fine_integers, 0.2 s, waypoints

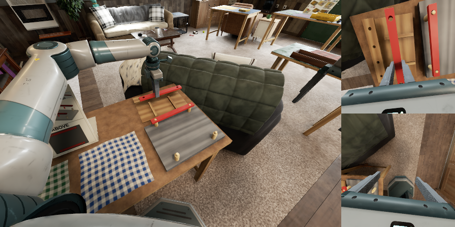R 489 -432 1076, 0 0 -100, -82 -57 0, 128. L 692 189 912, 1 0 -100, -82 -57 -1, 25. Base. Head 9 48. Camera 133 11 1384, 66 11 -75, 16 -99 0
48874,-43241,107627,-27857,14503,-13,12800,69156,18864,91214,-27851,14471,-107,2490,0,0,0,1596,8383

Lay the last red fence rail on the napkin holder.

48890,-43235,107675,-27871,14483,-20,12800,64465,15271,93634,-27956,14372,24,1494,1,-6,-3,1606,8371
